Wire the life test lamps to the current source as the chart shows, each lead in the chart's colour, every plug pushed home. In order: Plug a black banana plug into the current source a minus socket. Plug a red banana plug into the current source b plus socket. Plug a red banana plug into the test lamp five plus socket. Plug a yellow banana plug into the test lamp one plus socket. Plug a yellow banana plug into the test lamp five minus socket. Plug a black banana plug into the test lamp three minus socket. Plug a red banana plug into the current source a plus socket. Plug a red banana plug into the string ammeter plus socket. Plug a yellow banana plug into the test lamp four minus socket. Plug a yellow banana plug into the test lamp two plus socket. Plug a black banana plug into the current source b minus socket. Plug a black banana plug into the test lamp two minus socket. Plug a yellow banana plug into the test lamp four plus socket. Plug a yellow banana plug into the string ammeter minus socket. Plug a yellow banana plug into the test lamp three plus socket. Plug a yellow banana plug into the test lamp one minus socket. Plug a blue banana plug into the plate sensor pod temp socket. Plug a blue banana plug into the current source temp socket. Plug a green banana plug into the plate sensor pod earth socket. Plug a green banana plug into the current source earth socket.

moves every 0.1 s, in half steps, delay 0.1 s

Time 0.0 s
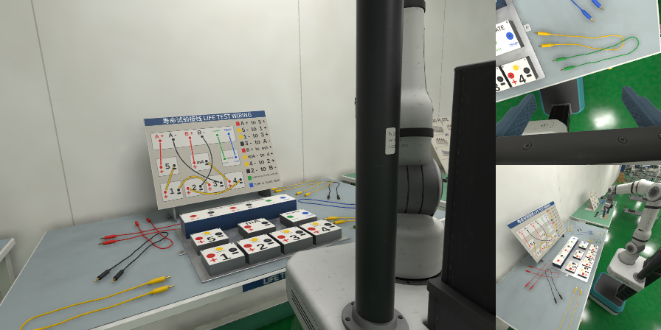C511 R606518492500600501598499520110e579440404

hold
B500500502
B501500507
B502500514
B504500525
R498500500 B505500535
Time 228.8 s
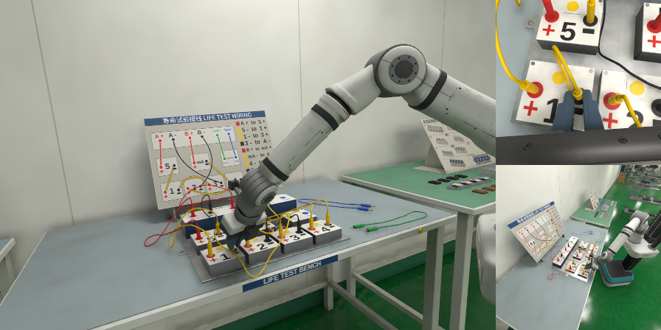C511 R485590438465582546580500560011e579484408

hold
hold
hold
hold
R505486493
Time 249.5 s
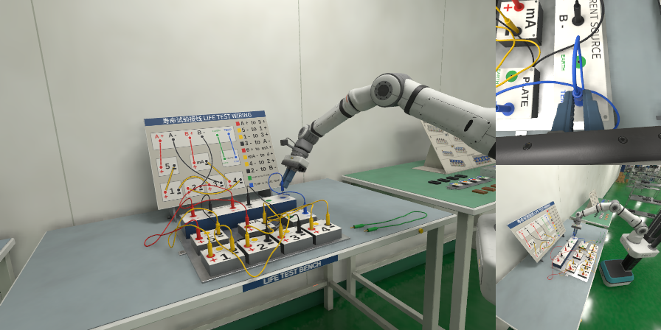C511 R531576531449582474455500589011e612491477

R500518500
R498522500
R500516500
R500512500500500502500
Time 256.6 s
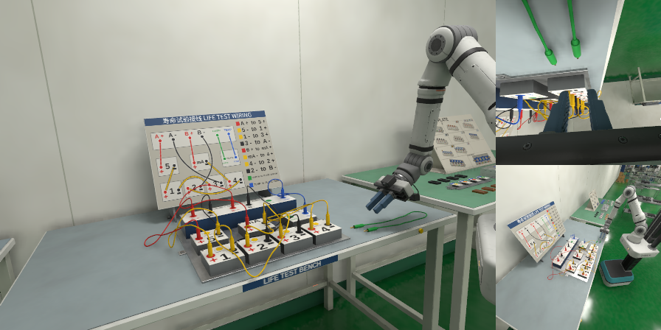C511 R597588478423557473533500406023e649463469

R500506500
hold
R500498500500502500500
hold
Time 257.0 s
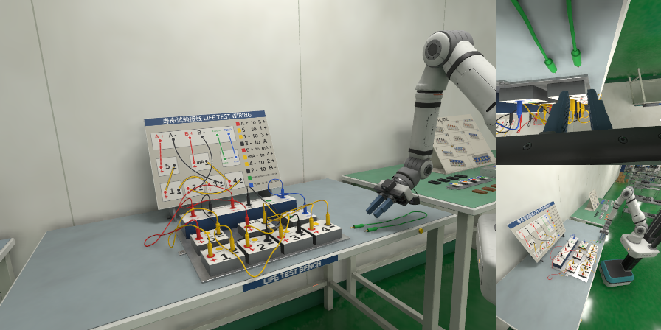C511 R597589478423557473533500406023e648465472

hold
R502518500500498500500
R502536500
R500548500498498502500
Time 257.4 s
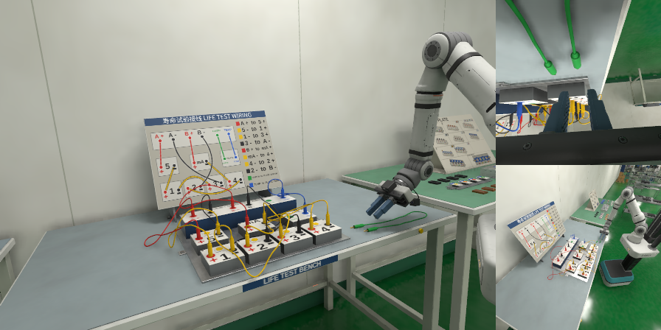C511 R597592477423557473533500406023e648466473

R500548500
R502542498500498500500
R502530500
R500516500
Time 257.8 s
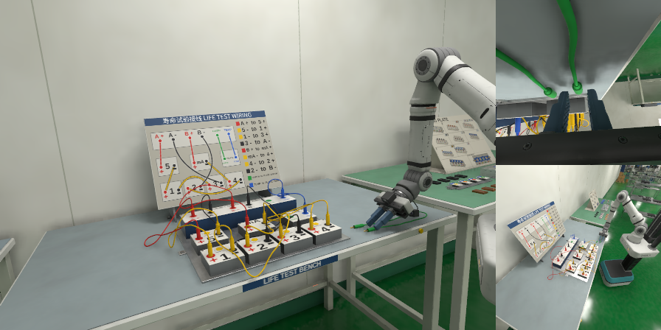C511 R598601477423556471535500406023e646476482

hold
hold
R500500500500500500477
hold
hold
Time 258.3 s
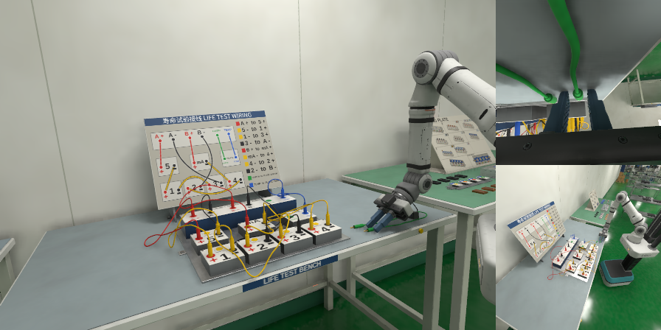C511 R598602477423556471535500406018e646477482

hold
hold
hold
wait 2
R500472500
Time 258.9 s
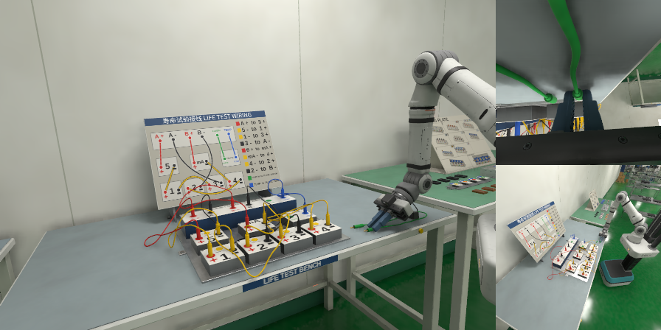C511 R598602478423556471535500406010e646477482

R500444500
R500416498
R500404498
R500390500
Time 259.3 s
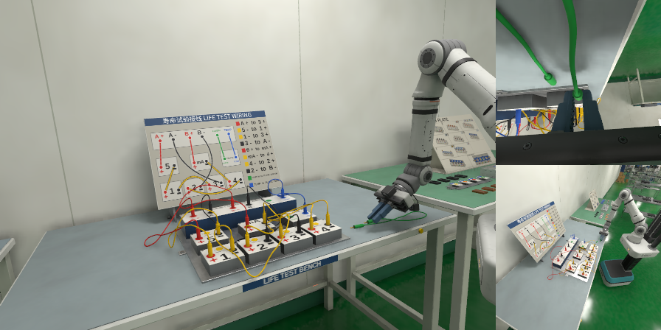C511 R597590478423557472534500406010e648464471

R496384500502498498500
R482388502506494485500
R466404504511490471500
R447432508515486458500
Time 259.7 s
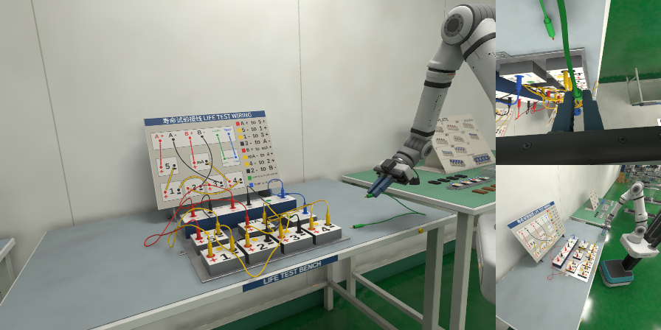C511 R596570478425560472536500407010e651451454

R435456514519486454500
R426476519522486451500
R420484521525486453500
R416492522525486453500
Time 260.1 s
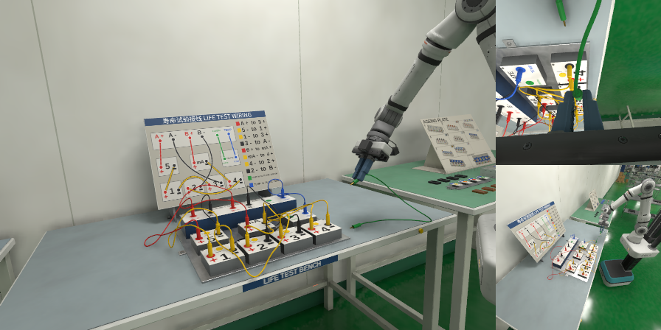C511 R582559481455586476546500411010e643445436

R414496524527486455500
R414498524529486454500
R414498524529486454500
R416500524531488454500
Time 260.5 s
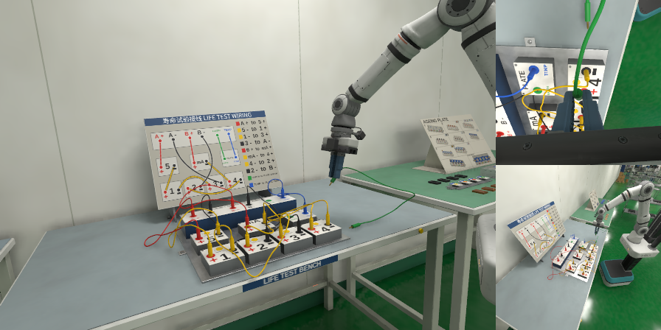C511 R566558485482598489554500416010e632448437

R414504526531486456500
R416504526533486458500
R418506526533486458500
R424510525536486460500
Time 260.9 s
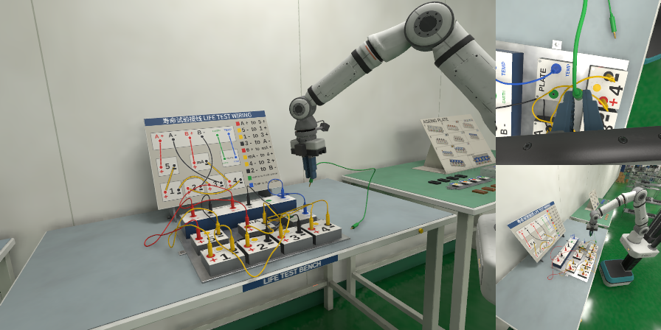C511 R549558489513599510562500421010e612459438

R430518522536484462500
R446542518531486468500
R463568512523490475500
R483586508515494486500
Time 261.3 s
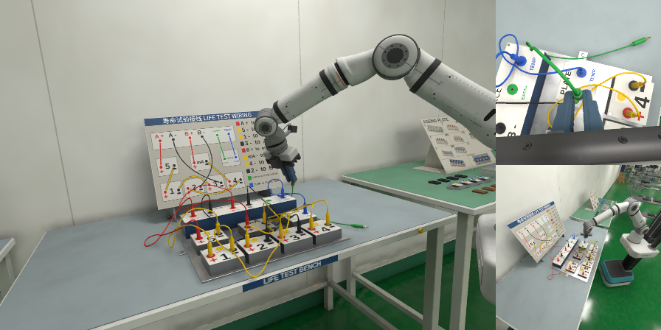C511 R534564494537585536569500428010e589480438

R496584502
R502570500
R502552500
R500530500
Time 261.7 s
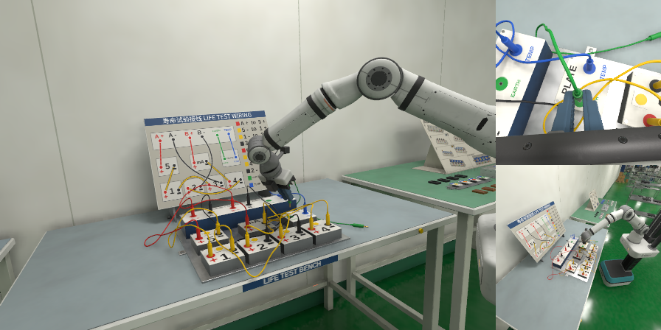C511 R532579494540582541571501429010e584486439

R500510500
R502500500
hold
hold
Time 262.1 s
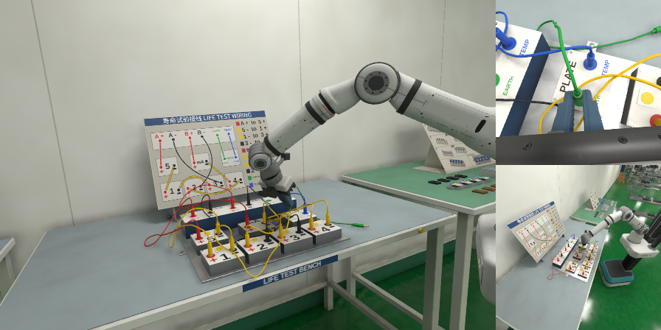C511 R532583494540582541571501429010e583488439

R500498500500500498500
R500504500
R498514500502500498500
R500520500504500498500
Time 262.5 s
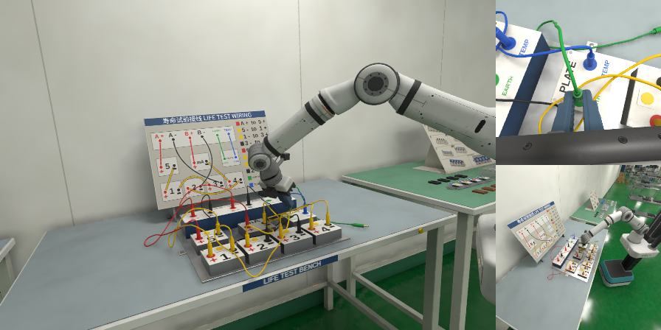C511 R532584495541582541571500429010e583489439

R500518498502500498500
R500514498
R500514500
R500512500
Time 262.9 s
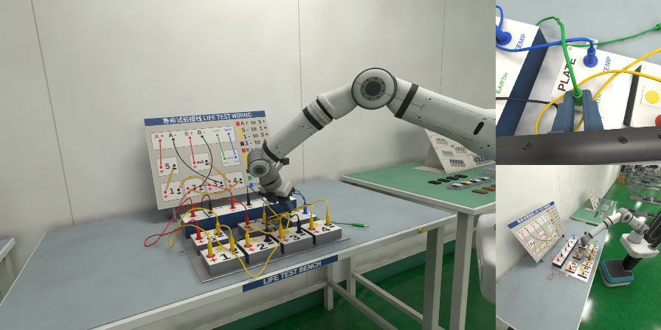C511 R532587494541581541571500429010e582491439

R502508502
hold
hold
R502512502
R502522500
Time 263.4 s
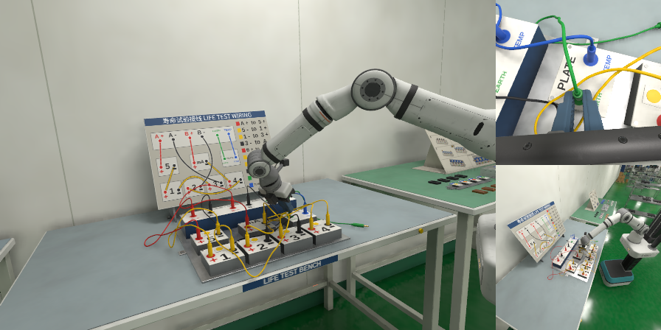C511 R532587494541581542571500429010e581492439

R502526500
R502526502
R502526502
R502520502
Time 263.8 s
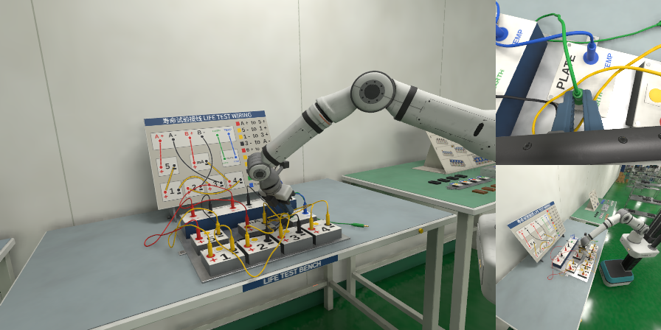C511 R532590494542580542571500430010e580493440

R502508500
R502502500
R500500500
hold
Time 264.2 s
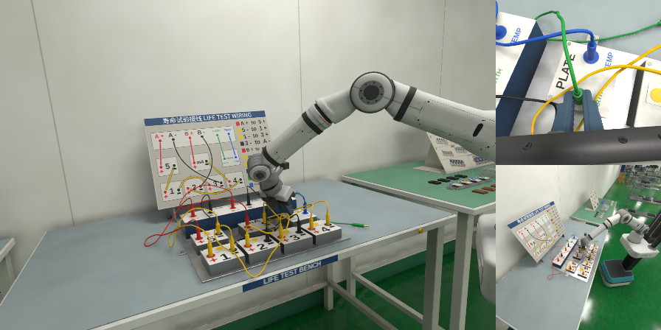C511 R532590494542581542571500430010e581493440

hold
R500500498500500500513
hold
hold
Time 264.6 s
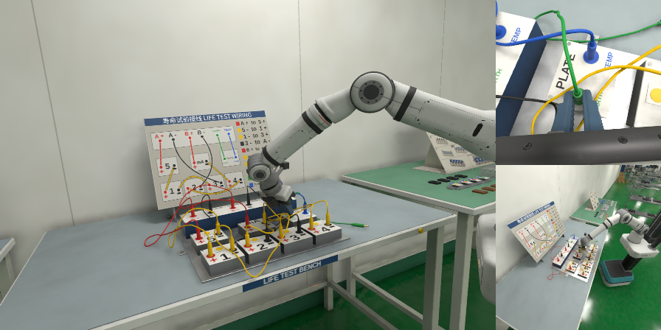C511 R532590494542581542571500430018e581493440

hold
R500496500
R493476493
R484450484
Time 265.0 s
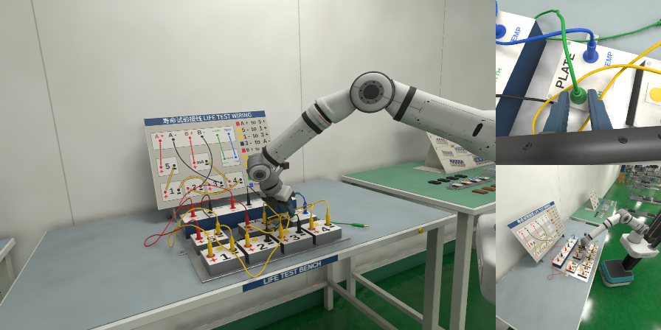C511 R532590494542581542571500429023e581493440

R473424473
R470412469498500500503
R474412469493490507500
R487420473485480514500
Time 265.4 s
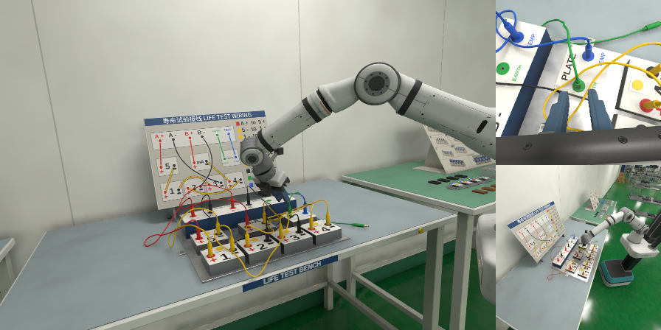C511 R526574489541581541571500430026e582489436

R508442481476468519500
R523468489470462522500
R536486496466460520500
R542490497466460518500
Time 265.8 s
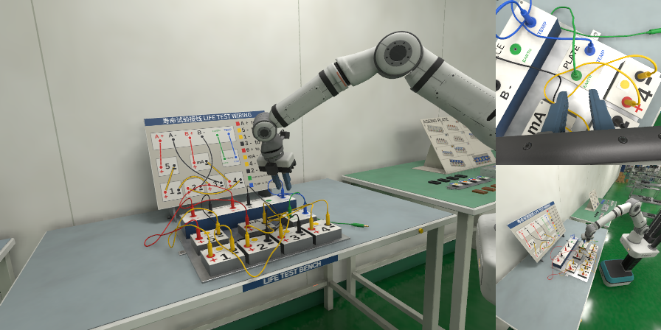C511 R529564485518593532587499451026e596469434

R548492496464460516500
R552494498461460515500
R556496497461458513500
R558498497461458509500
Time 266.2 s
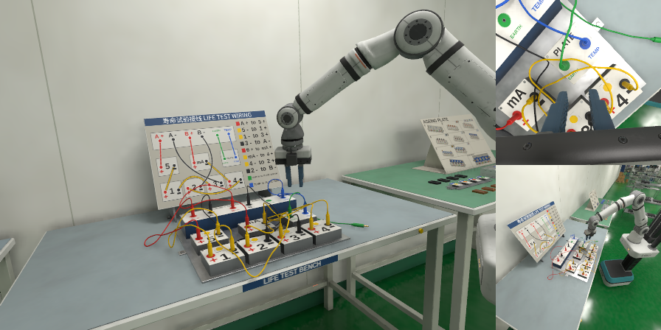C511 R540563485502600510598500478026e609460438

R560498497460458505500
R562498499460458503500
R564498499460458501500
R568498498461460496500
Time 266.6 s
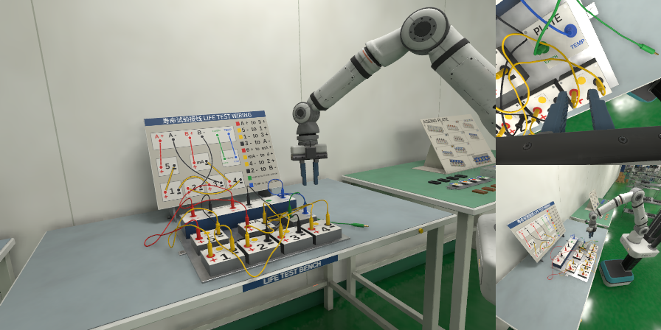C511 R551563485500599486600500504026e614459442

R568498500461460492500
R568500500463458490500
R569502502462458488500
R571502502464458486500
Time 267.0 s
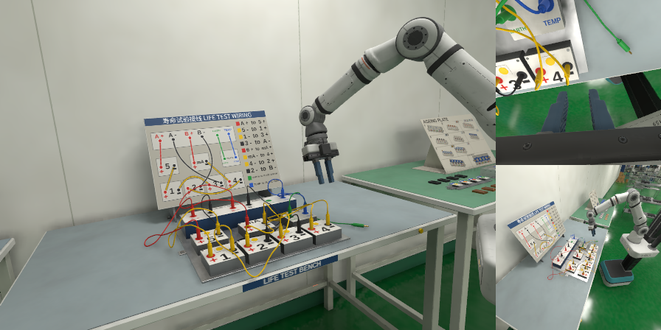C511 R565563485513592462595500532026e616462450

R569504504464458482500
R569506504465458480500
R565510507467458476500
R563516507471460475500
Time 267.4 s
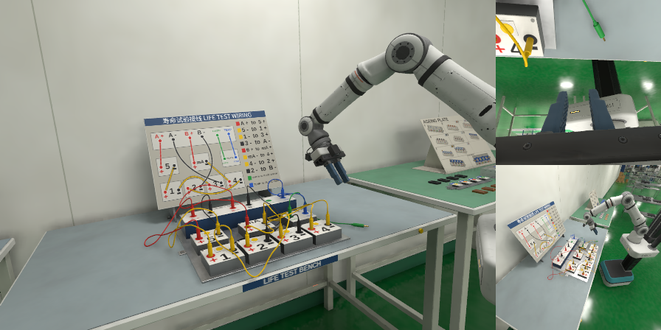C511 R580564486540575448579500561026e612471459

R557534505473460473500
R549554506475462475500
R531578504484474482500
R514594502493488491500
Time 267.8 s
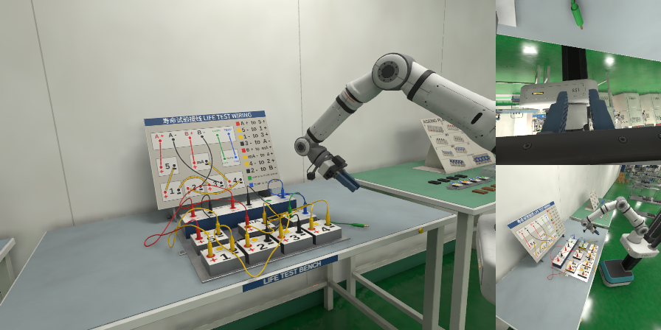C511 R589572487563559449563501578026e606480463

R504590500500496496500
R500572500
R500540500
R502516500
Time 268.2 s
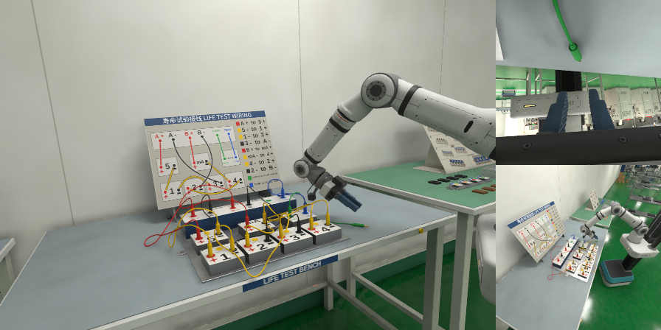C511 R590589487566556450560500580026e600492468

hold
hold
hold
R500516500
R500536500
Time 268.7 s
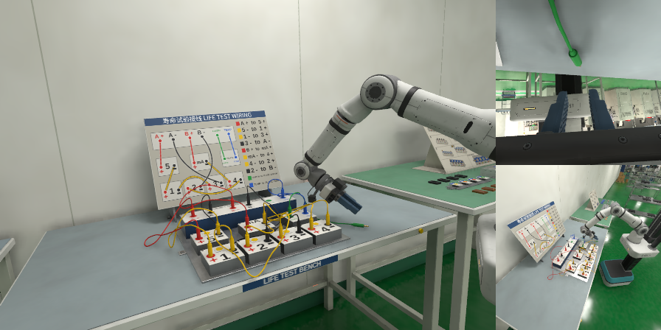C511 R591590487566557450560500580026e600493469

R500550500
R500550500
R500540500
R500530500
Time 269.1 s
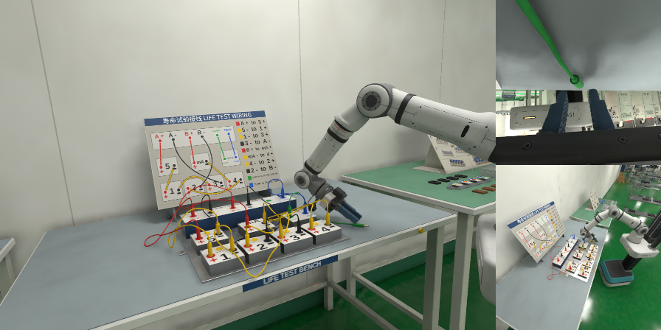C511 R591599487566556450560500580026e598498470

R500516500500500500500
hold
hold
R500498500500500500474
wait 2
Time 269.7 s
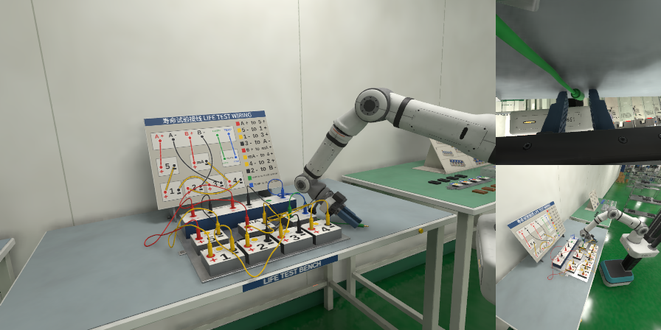C511 R590602487566556450560500580026e597501471

hold
hold
hold
hold
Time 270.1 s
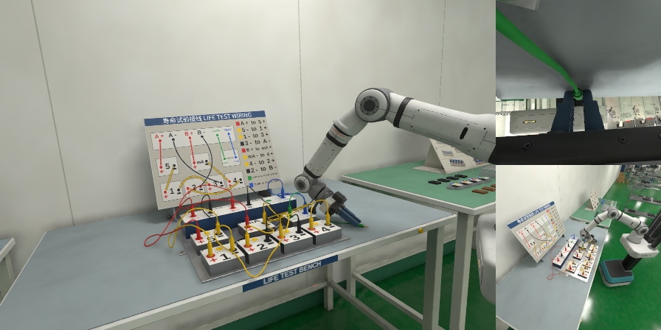C511 R590602487566556450560500580011e597501471

hold
R500474500
R500446500
R500416500
R502402498
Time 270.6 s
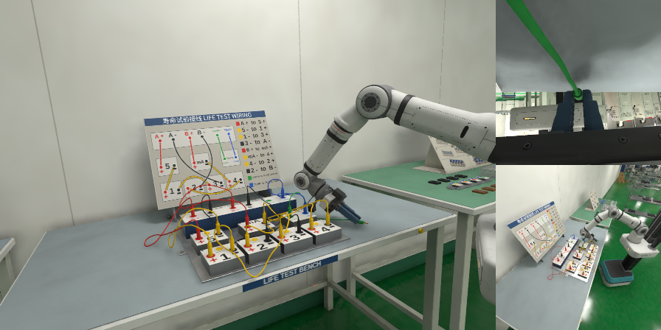C511 R590595487566557450560500580011e599495469

R500388500
R498380500500500500500
R490378503503504506500
R481382506510508513500
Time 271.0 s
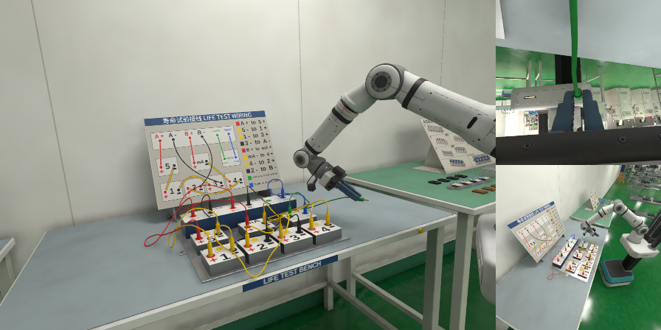C511 R590572487565557451560500580011e605480463

R461398515519514522500
R442416523528518529500
R425442531532522535500
R416460536534524536500
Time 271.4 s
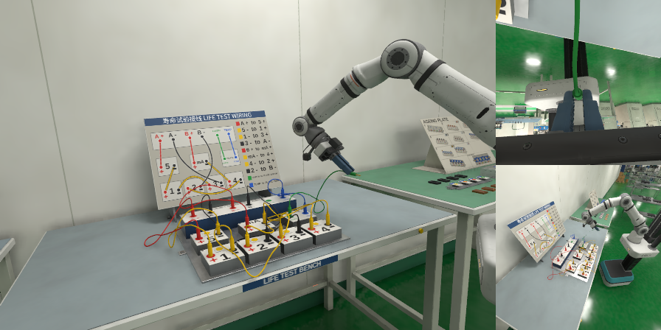C511 R581553491550574455568499573011e612469457

R410478541536524534500
R408486543540524534500
R406492543542524531500
R405494545542522531500
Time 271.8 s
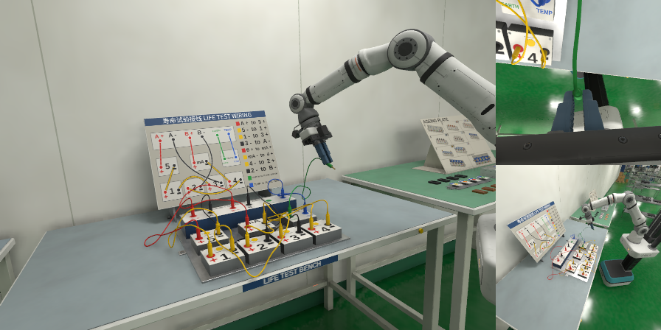C511 R565548498526591467578500562011e613467455

R405500547543522527500
R405504549545524527500
R407506547547524525500
R409506547547522523500
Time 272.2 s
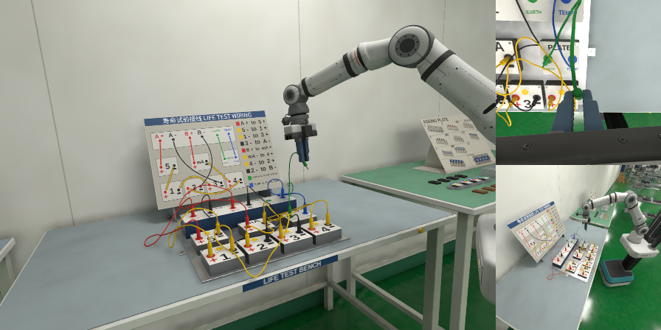C511 R544547508502600497589500546011e611466450

R411510549549522521500
R415514548548524519500
R423522545550524516500
R430532540550522514500
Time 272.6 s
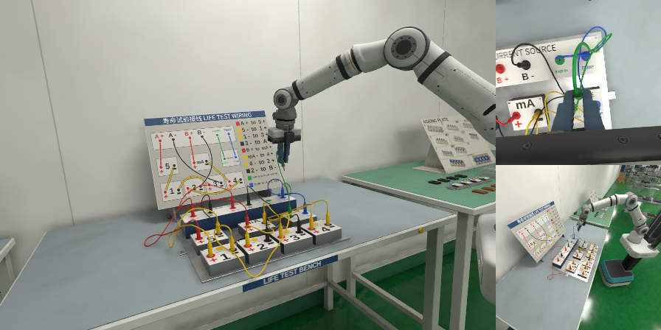C511 R528548516492596526594499533011e606468448

R443560533544518513500
R460584523533514508500
R481598512521508504500
R494592503
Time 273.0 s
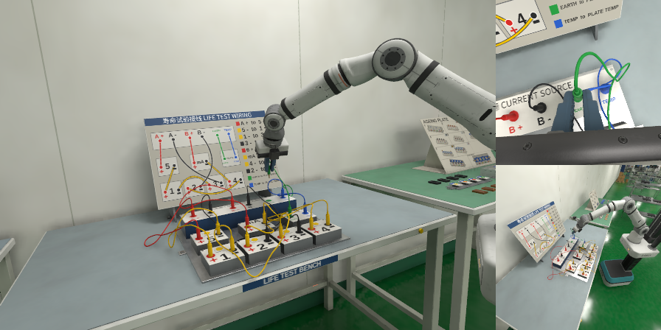C511 R517559523489584553598500520011e597475446

R502576500
R502556500
R500532500
hold
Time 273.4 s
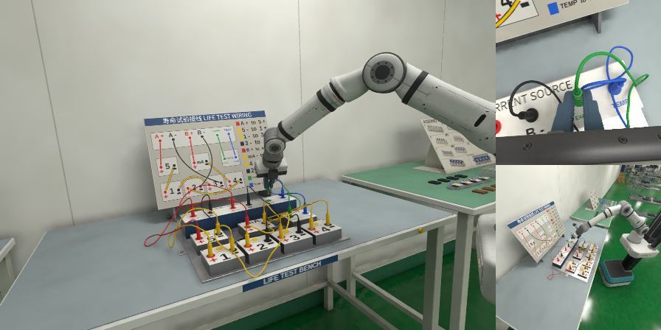C511 R516574524490582557598500518011e592482448

R502500498
hold
hold
hold
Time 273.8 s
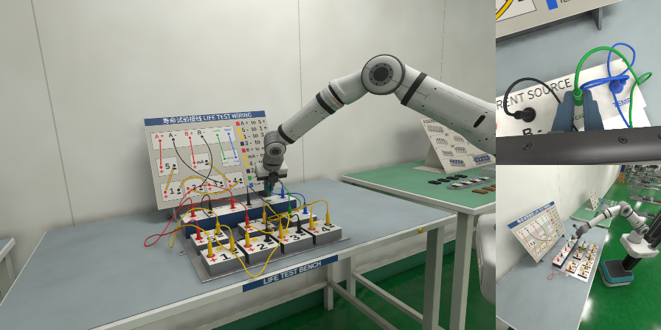C511 R516576523490582557598500519011e592482448

R500508500
R498516500
R498518500
R498514498
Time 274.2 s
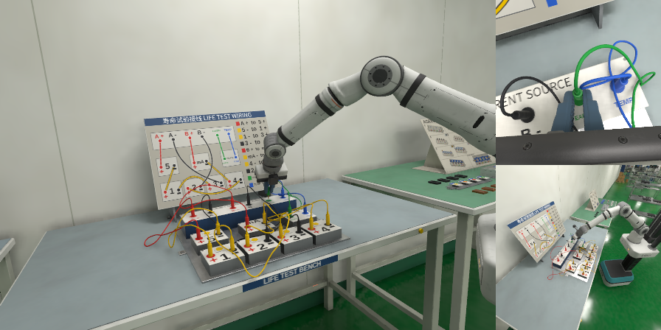C511 R516578524490582557598500518011e592483449

R500512498
R500512500
R500508500
R500506500
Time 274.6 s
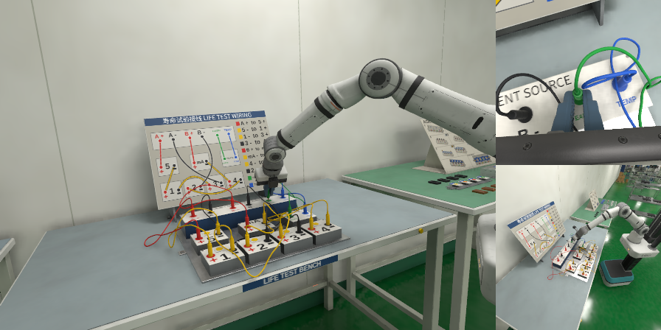C511 R516580523490582557598499519011e591485449

hold
hold
R500512502
R500520502
R500526502
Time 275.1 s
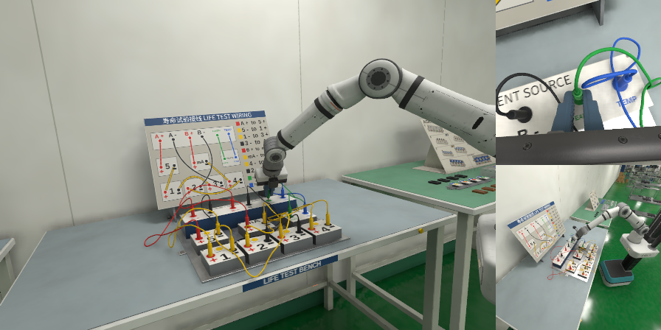C511 R516581523490582557598500519011e590486449

R500526502
hold
hold
R500506502
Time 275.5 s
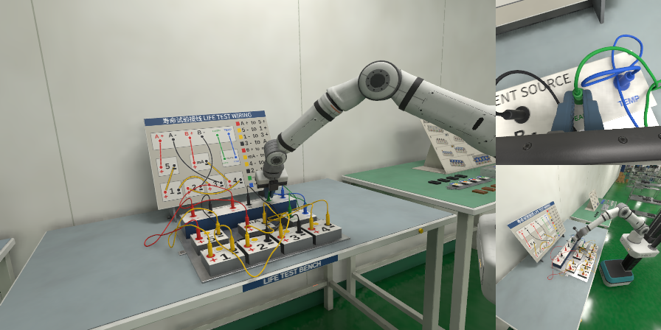C511 R516583523489581557598500519011e590486449

R500500500
R500498500498500500500
hold
hold
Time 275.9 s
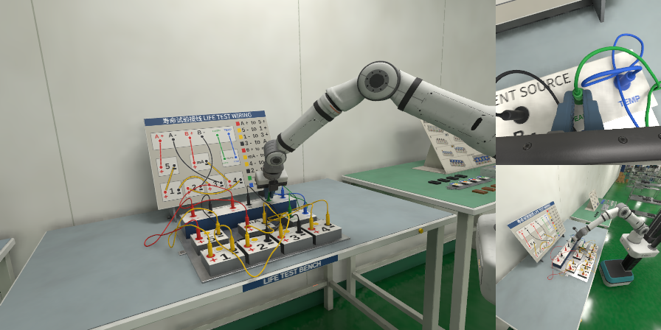C511 R516583523489582557598500519011e590486449

hold
hold
R500496500
hold
hold
R500496500500500500512
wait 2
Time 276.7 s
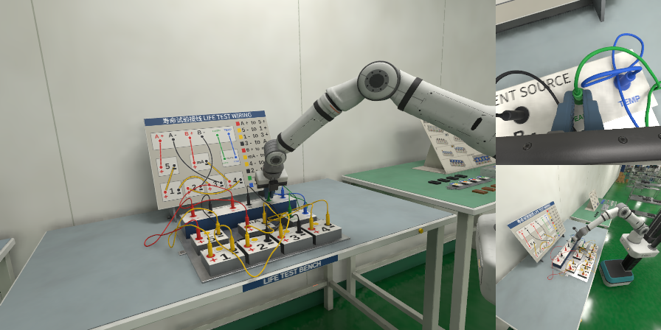C511 R515583524489582556598500519018e590486449

hold
R501488494
R504466481
R506438469
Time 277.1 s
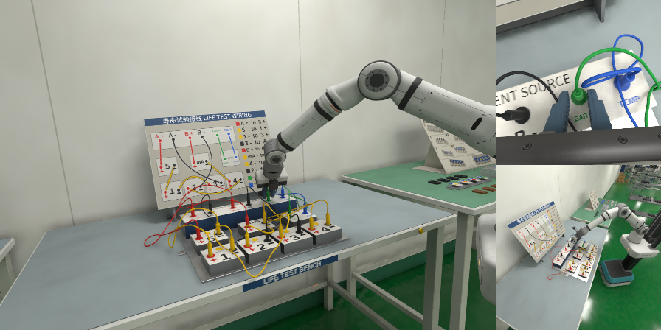C511 R516582523489582556598500519023e590485449

R507416459
R509402453
R510394448498500500500
R514392444492500499500
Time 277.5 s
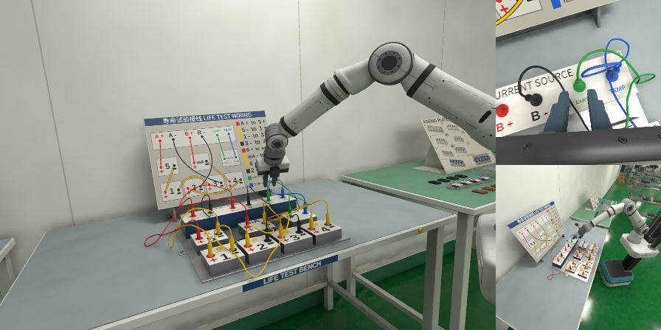C511 R517564514489582556598500519023e598471441

R519398441485500496500
R528420444473500493500
R536452449459500493500
R534486460455500493500
